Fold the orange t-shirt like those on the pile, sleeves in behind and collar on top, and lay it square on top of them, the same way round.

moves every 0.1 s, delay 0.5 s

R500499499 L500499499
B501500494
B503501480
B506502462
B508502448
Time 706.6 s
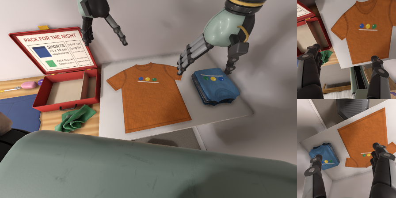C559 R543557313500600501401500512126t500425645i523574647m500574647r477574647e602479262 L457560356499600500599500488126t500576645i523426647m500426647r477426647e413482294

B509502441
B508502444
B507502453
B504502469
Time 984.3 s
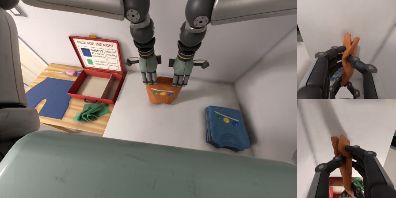C559 R536598336505600500489501401006t500492642i523505644m500516647r477509645e591501296 L504598340514599499511500599004t500508643i523490645m500486647r477490645e423510321

R500499499
hold
hold
hold
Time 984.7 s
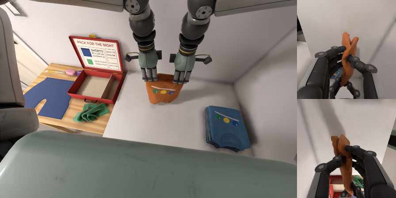C559 R536595336505600500489500401006t500492642i523505644m500516647r477509645e591500295 L504595340514599498511500599004t500508643i523490645m500486647r477490645e423509321

hold
hold
hold
hold
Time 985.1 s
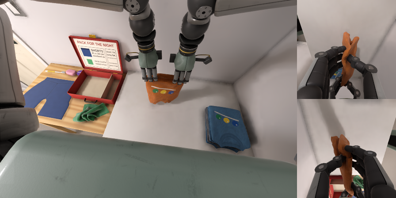C559 R536595336505600500489500401006t500492642i523505644m500516647r477509645e591500295 L504595340514599498511500599004t500508643i523490645m500486647r477490645e423509321

hold
hold
hold
hold
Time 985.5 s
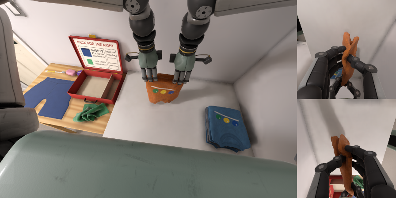C559 R536595336505600500489500401006t500492642i523505644m500516647r477509645e591500295 L504596340514599498511500599004t500508643i523490645m500486647r477490645e423509321

R500493498499500500500 L499493498499500500500
R500487498 L499487498
R499485498498500499500e491488495 L499485498499500499500
R499485498e487483492 L499485497498500499500
R499485498498500499500e490487493 L499485497498500500500e502492496
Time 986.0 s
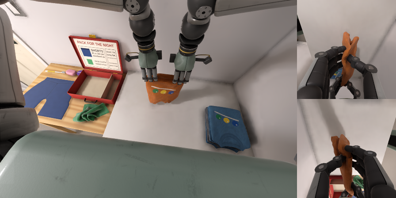C559 R536595336505600500489500401006t500492642i523505644m500516647r477509645e591500295 L504596340514599498511500599004t500508643i523490645m500486647r477490645e423509321

R499485498e493492496 L499485498498501500500e502491495
R500485498498501500500 L500486498
R500486498498500500500 L500487498499500500500
R499491498 L500491498
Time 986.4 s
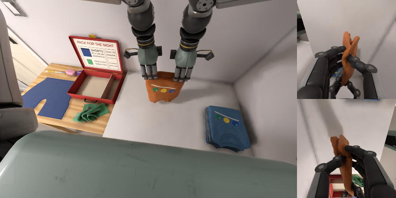C559 R536589335506600497489498401006t500492642i523505644m500516647r477509645e589495292 L504589339515599495511503599004t500508643i523490645m500486647r477490645e422507319

hold
hold
hold
hold
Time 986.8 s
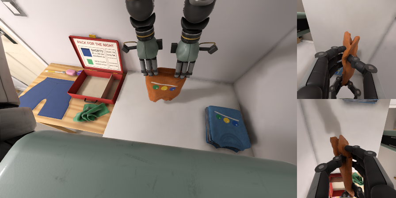C559 R535583335506600494489495401006t500492642i523505644m500516647r477509645e586492290 L504583339515599493512505599004t500508643i523490645m500486647r477490645e422503317

hold
hold
B499501493
B498502481
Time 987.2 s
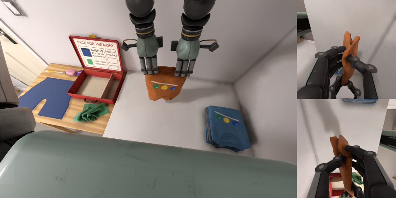C559 R535583335506600494489495401006t500492642i523505644m500516647r477509645e586491290 L504583339515599493512505599004t500508643i523490645m500486647r477490645e422503317

B496504467
B495505455
B493507444
B492508436
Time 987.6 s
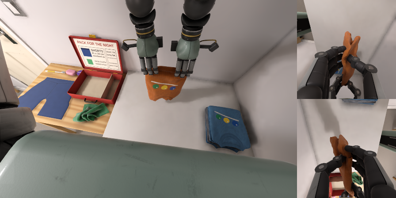C559 R535583335506600494489495401006t500492642i523505644m500516647r477509645e586491290 L504583338515599493512505599004t500508643i523490645m500486647r477490645e422503317

Rr500492497 L500499498 B492509430
B492509427
B491509426
Rt500515493 B491508428
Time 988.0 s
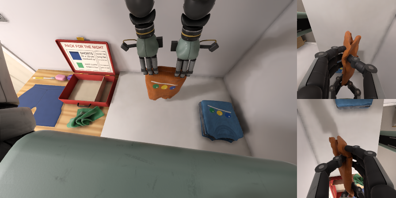C559 R535583335506600494489495401006t500492642i523505644m500516647r477509645e586491290 L504583338515599493512505599004t500508643i523490645m500486647r477490645e422503317

B492508432
B493507438
R500499499i500496499m500485495 B494506449
Rt500515492i500496498r500492497 B495505459
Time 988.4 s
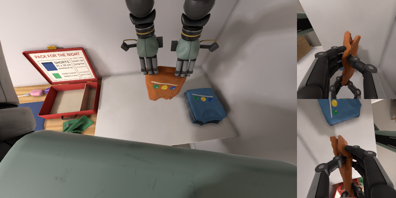C559 R535583335506600494489495401006t500492642i523504644m500516647r477508645e586491290 L504583338515599493512505599004t500508643i523490645m500486647r477490645e422503317

Rm500484494 B497504471
Rt500515492 B499502485
Ri500497499
hold
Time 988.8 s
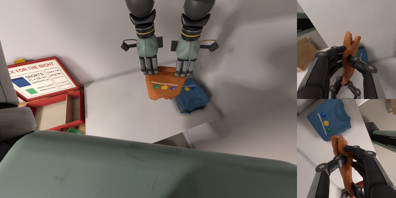C559 R535583335506600494489495401006t500493642i523504643m500516647r477509645e586491290 L504583339515599493512505599004t500508643i523490645m500486647r477490645e422503317

hold
hold
hold
hold
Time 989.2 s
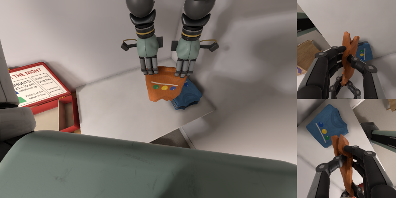C559 R535583335506600494489495401006t500493642i523503643m500516647r477509645e586491290 L504583339515599493512505599004t500508643i523490645m500486647r477490645e423503317

hold
hold
hold
hold
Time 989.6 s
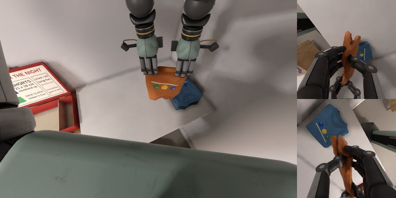C559 R535583335506600494489495401006t500493642i523502643m500516647r477509645e586491290 L504583338515599493512505599004t500508643i523490645m500486647r477490645e422503317

hold
hold
hold
hold
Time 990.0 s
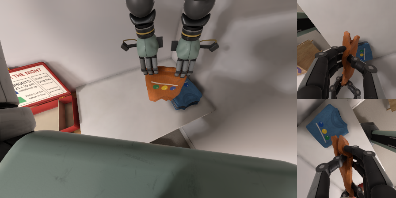C559 R535583335506600494489495401006t500493642i523502643m500516647r477509645e586491290 L504583338515599493512505599004t500508643i523490645m500486647r477490645e422503317

hold
hold
hold
hold
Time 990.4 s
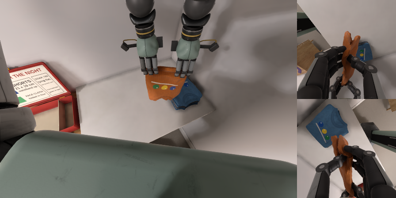C559 R535583335506600494489495401006t500493642i523502643m500516647r477509645e586491290 L504583338515599493512505599004t500508643i523490645m500486647r477490645e422503317

hold
R503499497 L502499497500499500500
R506499496500499499500 L506499494499499499500
R510499494499497499500 L510499491499498499500
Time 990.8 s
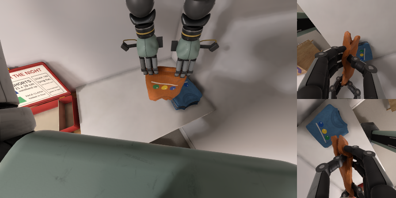C559 R535583335506600494489495401006t500493642i523502643m500516647r477509645e586491290 L504583338515599493512505599004t500508643i523490645m500486647r477490645e422503317

R513499492498497499500 L513499489499497498500
R517499491498496498500 L517499487498496497500
R520499490498496497500e503492490 L519499485498495497500
R521499489498495497500e501488487 L520499484498495497500
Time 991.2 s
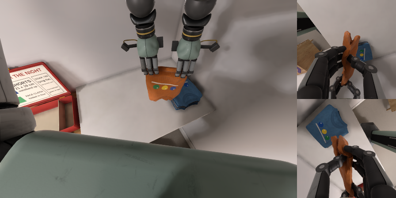C559 R537583334507600494490495401006t500493642i523502643m500516647r477509645e587491289 L505583337516598493511506599004t500508643i523490645m500486647r477490645e423503317

R521499489498495497500e503491489 L520499483498495497500
R521499489498495497500t500515492e505496492 L521499484498495497500
R521500490498495498500e506498493 L521499485498495497500
R521500491498495498500 L521499485498495497500
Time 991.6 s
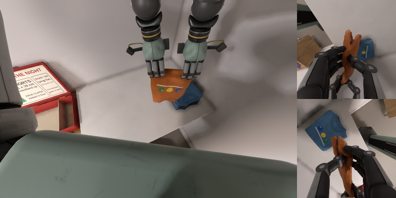C559 R545583330511599491496492400006t500493642i523502643m500517647r477509645e589489286 L513583331520598491504508600004t500508643i523490645m500486647r477490645e425505319

R520499490498495497500 L521499484498495497500
R520499490498495497500 L520499485497495497500
R520499491498495497500 L520499485497495496500
R520500491498495497500 L521499485498495496500
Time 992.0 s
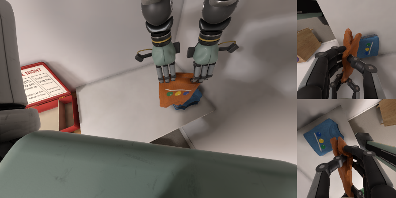C559 R554583327515598490503489401006t500493642i523502643m500517647r477509645e592486281 L522583326524597490498510599004t500508643i523490645m500486647r477490645e430506321

R519500491498495497500 L520499486498495497500
R520499491498495497500 L521500486498495497500
R521500491498495496500r500492497 L522500485498495496500
R521501491498494496500e502497495 L522501485499495496500e514503502
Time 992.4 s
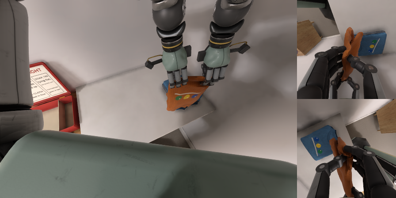C559 R563583323520597488510486402006t500493642i523502643m500517647r477508645e595485278 L531583320529595489490515598004t500508643i523490645m500486647r477490645e434509323

R521502491498494496500e503498494 L522502485499495496500
R521504491499494496500m500483494e505500495 L523503484498494496500t500493497i500503499m500509497r500503499
R521505492499494497500e505501497 L523505485498494496500t500491496i500504499m500510497r500504499
R520506493498495497500 L522506486498494496500t500492497i500503499
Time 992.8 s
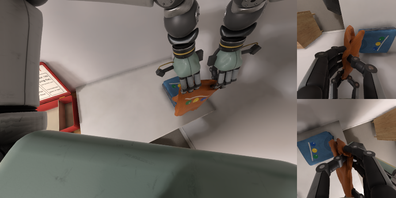C559 R572583320525596487517482403006t500493642i523502643m500517647r477508645e598485275 L541583314535593489484518597004t500508643i523490645m500486647r477490645e441511324

R519507494498495496500t500515492 L520506488499495496500t500491496i500503499
R516508494499494496500r500492497 L518507490499495496500t500488494i500505498m500512495r500506497
R513509495499494496500 L515509491499495496500t500486493i500506498m500513495r500507497
R511512496499495497500 L512513492499495497500t500484491i500507497m500515494r500508496
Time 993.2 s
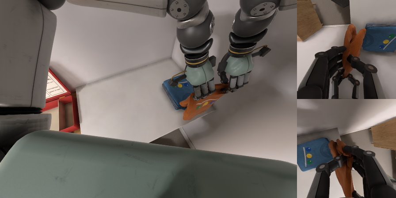C559 R582585316531594487525479405005t500493642i523502643m500517647r477508645e601484272 L552585307540591490476521595004t500508643i523491645m500486647r477491646e448513325

R509516497499497498500 L510516494499497498500t500482491i500508497m500516494r500508497
R507518498500498498500 L508517496499498498500t500482490
R505517499500498498500 L505516497
R502513498 L502513498500499499500
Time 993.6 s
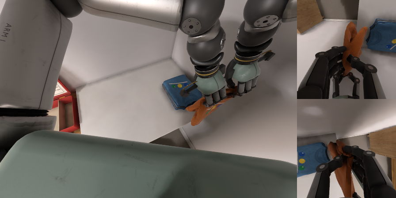C559 R591590314538592488532475409005t500493642i523502643m500517648r477508645e602486272 L561590303546588492469525592004t500508643i523492645m500486647r477492645e455517326

R501508498 L501508498500499499500
R500504498 L499503498500499499500r500508496
Lt500487494i500504499m500514495r500505498
Lt500493497i500501500m500511496r500501499
